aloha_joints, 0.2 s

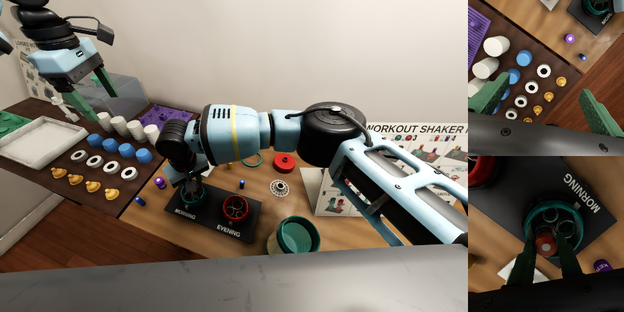R joints 109 -6 -98 80 87 -82 54, 431 112 65, 0 0 -100, -53 85 0, 29. L joints 130 46 -87 85 101 -106 130, 537 299 305, 0 -1 -100, -100 1 0, 95. Torso joints 435. Base. Camera 175 -4 520, 63 -4 -77, -6 -100 0
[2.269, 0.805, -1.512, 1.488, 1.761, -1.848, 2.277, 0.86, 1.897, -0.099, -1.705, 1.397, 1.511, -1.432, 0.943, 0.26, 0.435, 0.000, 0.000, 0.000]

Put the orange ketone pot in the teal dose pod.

[2.269, 0.805, -1.512, 1.488, 1.761, -1.848, 2.277, 0.87, 1.897, -0.099, -1.705, 1.398, 1.511, -1.433, 0.944, 0.35, 0.435, 0.000, 0.000, 0.000]
